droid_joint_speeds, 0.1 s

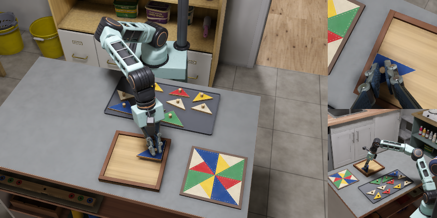R joints 35 55 81 70 124 -76 2, 679 69 60, 29 16 -94, 51 -86 1, 11. Torso joints 137. Camera 1375 163 1074, -66 -6 -75, -8 100 -1

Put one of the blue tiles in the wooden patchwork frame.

[0.02, 0.01, -0.01, 0.05, -0.01, 0.04, 0.02, 1.00, 0.000]
